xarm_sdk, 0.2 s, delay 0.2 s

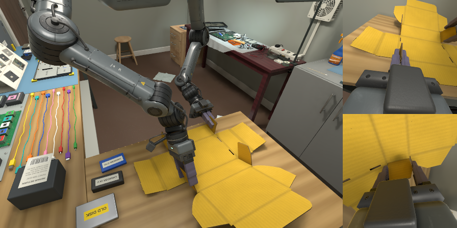R 601 -131 908, 58 -7 -81, 81 -7 59, 63. L 444 120 893, 97 -11 -20, -11 -99 -1, 7. Base. Camera 847 -343 1437, -66 40 -64, 53 85 0
right.set_servo_cartesian([601.5, -131.1, 908.4, 144.0, 0.7, 84.2])
right.set_gripper_position(573)
left.set_servo_cartesian([444.1, 120.0, 892.8, -178.4, -78.3, -7.8])
left.set_gripper_position(60)
base.move(0.0, 0.0, 0.0)

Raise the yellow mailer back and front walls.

right.set_servo_cartesian([582.8, -126.7, 906.3, 128.1, 0.0, 84.0])
right.set_gripper_position(519)
left.set_servo_cartesian([444.5, 118.3, 892.8, -180.2, -78.4, -5.9])
left.set_gripper_position(39)
base.move(-0.1, -0.1, 0.0)
